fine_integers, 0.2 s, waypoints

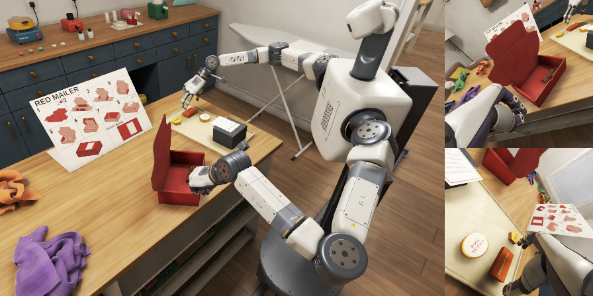R 615 -461 896, 24 -16 -96, 60 80 1, 86, tips 15 -3 124, 24 98 126, 6 98 126, -10 40 66, -21 39 59. L 520 196 965, -6 -12 -99, -88 48 0, 0, tips 15 -41 124, 23 -50 125, 6 -50 125, -10 -41 60, -21 -40 55. Base. Camera 512 856 1683, -4 -77 -63, -100 1 5
61469,-46064,89576,8970,27075,-1148,8598,1535,-344,12445,2383,9754,12571,598,9755,12557,-960,4019,6561,-2091,3865,5914,52030,19645,96524,15407,-26003,1091,0,1503,-4110,12402,2337,-4994,12521,610,-4979,12474,-990,-4080,6047,-2137,-4048,5467,0,0,0

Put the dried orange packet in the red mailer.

61576,-46104,87374,8792,27129,-1120,8581,1535,-280,12448,2378,9751,12573,677,9721,12558,-963,4026,6519,-2062,3869,5924,52035,19621,96535,15406,-26005,1090,0,1582,-4435,12301,2272,-4772,12436,595,-4814,12384,-1002,-4105,6034,-2075,-3975,5534,-4,8,-1
